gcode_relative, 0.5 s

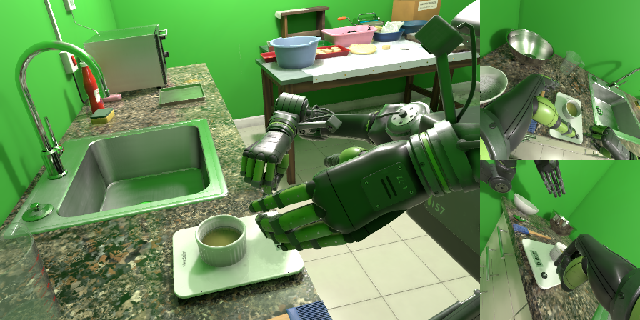R 410 -129 979, 32 41 -85, 53 67 52, 0, tips 21 44 80, 17 48 124, 6 43 74, -10 40 66, -22 38 60. L 414 72 1134, 29 -83 -47, -90 -40 16, 96, tips 15 12 123, 21 -106 124, 4 -106 125, -13 -107 122, -28 -104 102. Camera 527 405 1362, -12 -87 -47, -98 19 -10

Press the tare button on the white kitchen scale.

T1 G91 G1 X-3.3 Y4.0 Z-29.7
